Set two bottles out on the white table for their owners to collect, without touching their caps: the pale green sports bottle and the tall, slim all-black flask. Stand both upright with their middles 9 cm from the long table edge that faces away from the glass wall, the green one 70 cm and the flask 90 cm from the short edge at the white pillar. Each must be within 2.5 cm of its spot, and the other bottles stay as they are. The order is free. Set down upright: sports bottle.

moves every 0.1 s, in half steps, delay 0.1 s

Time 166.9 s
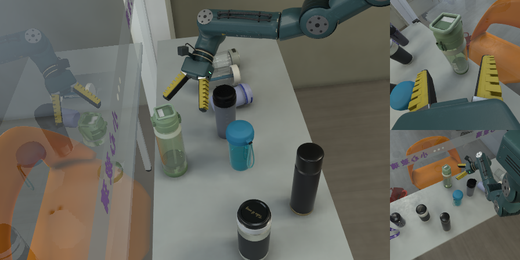C545 R472691464458557429414500551092e563634475

hold
R500500500
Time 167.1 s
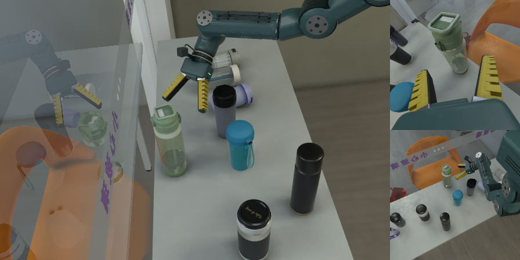C545 R472691463458557429414500551092e563634475

R497502497
R490512484
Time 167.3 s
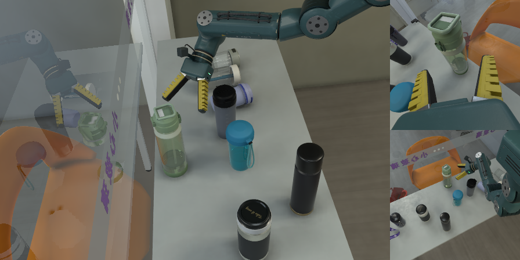C545 R472691463458557430414500551092e563634475

R482524470
R473534456
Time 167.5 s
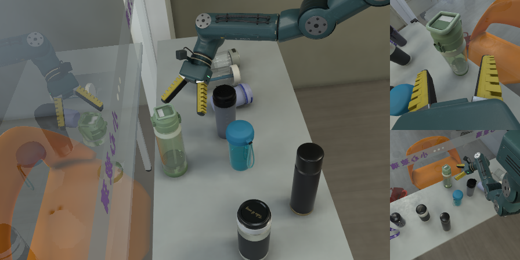C545 R471693461458557430414500551092e562634475

R469542449
R469542449
